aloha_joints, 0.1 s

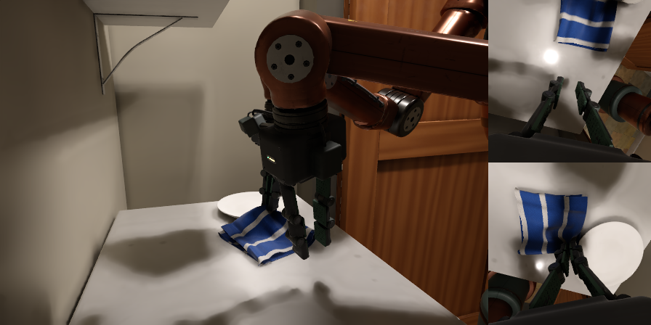R joints 31 9 -20 85 13 -107 -12, 601 -198 69, 9 -8 -99, 62 -78 12, 4. L joints 49 -4 -11 58 30 -106 135, 609 20 84, -21 -24 -95, -94 -23 26, 30. Torso joints 570. Camera 800 416 290, -22 -95 -21, -97 23 -2
[0.856, -0.066, -0.192, 1.004, 0.517, -1.855, 2.365, 0.21, 0.549, 0.152, -0.341, 1.477, 0.234, -1.865, -0.201, 0.03, 0.570]

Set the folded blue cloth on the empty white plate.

[0.855, -0.066, -0.192, 1.006, 0.517, -1.856, 2.365, 0.21, 0.588, 0.239, -0.410, 1.430, 0.213, -1.938, -0.305, 0.03, 0.570]
